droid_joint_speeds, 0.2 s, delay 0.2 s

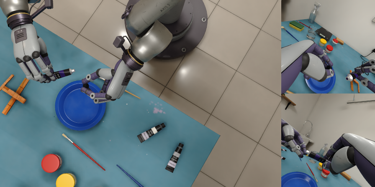R joints -5 60 78 -76 -45 42, 732 32 935, 31 64 -70, 48 53 70, 4, tips 16 38 137, 23 58 138, 6 58 138, -12 55 133. L joints -9 43 102 13 -26 48, 693 126 906, 52 -72 -46, -76 -63 15, 7, tips 16 -36 137, 23 -60 137, 5 -60 138, -11 -28 71. Camera 716 345 1683, -13 -10 -99, -61 79 0

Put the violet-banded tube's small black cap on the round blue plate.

[-0.07, 0.02, -0.02, -0.09, 0.26, 0.11, 1.00, 0.000, 0.000, 0.000, 0.000, 0.000, 0.000, 0.000, 0.000, 0.000, 0.000, 0.000, 0.000, 0.16, 0.19, -0.29, -0.53, 0.19, -0.33, 1.00, 0.000, 0.000, 0.000, 0.000, 0.000, 0.000, 0.000, 0.000, 0.000, 0.000, 0.000, 0.000]
